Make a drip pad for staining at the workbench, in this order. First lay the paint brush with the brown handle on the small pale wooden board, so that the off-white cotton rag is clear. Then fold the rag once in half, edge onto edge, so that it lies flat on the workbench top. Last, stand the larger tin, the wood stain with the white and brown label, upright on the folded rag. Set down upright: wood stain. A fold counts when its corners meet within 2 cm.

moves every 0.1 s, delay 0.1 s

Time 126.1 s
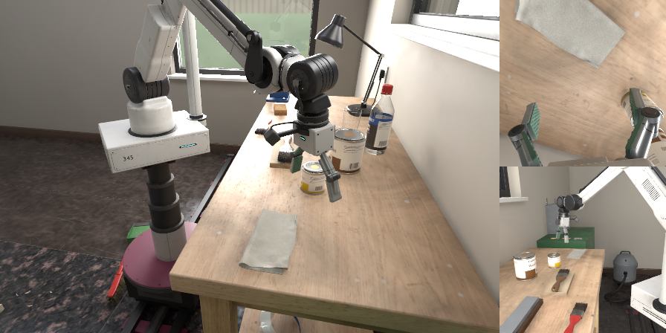C528 R534592407517598506456502590126e446477488

R526495566509504480500
R526494566509503480500
R526494566509503480500
R527494567509503480500
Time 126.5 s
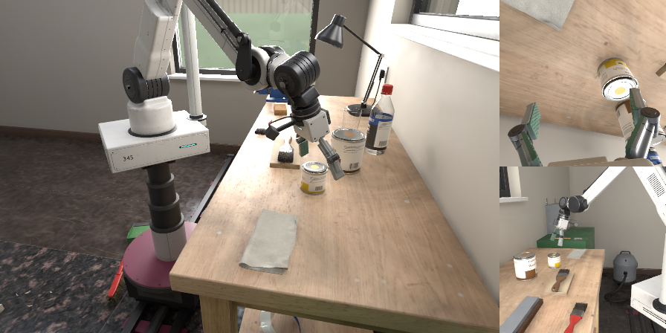C528 R543590429538591514460503592126e442471497

R527494566509504480500
R526494566509504480500
R526494565509504480500
R524494563509503481500
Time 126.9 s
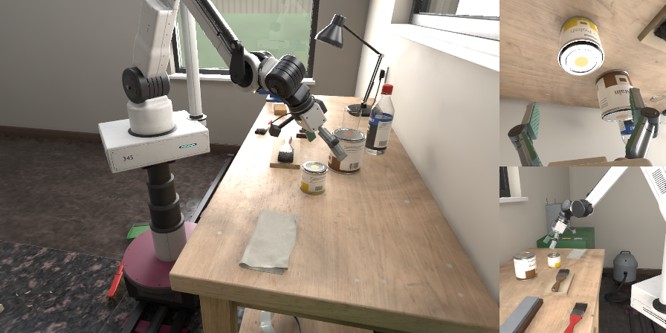C528 R551589451558579520465502594126e440467504

R523494558508503483500
R518495547506502486500
R513496535505502489500
R507498520
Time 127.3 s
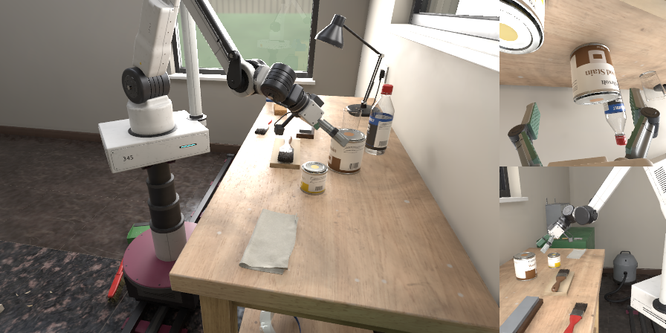C528 R559587469572565523469501595126e441466508

R504499509
hold
hold
hold
